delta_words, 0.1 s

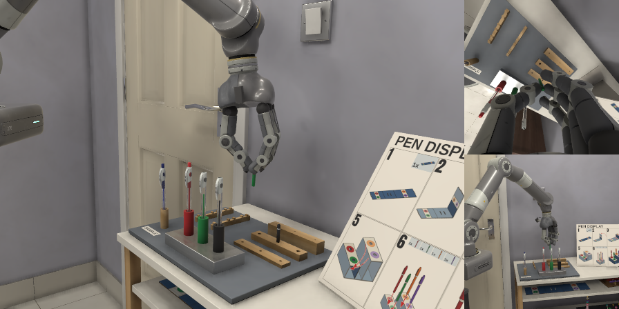R 47 169 823, 14 99 -3, 96 -14 -24, 3, tips 0 -12 177, 30 6 178, 0 14 180, -30 6 178. Base. Camera 1118, 0 19 98, 100 -3 0

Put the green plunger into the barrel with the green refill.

R left 10 up 37 near 6 cw 15 close 3t500504499i500500500m500494498r500500500 B500500500
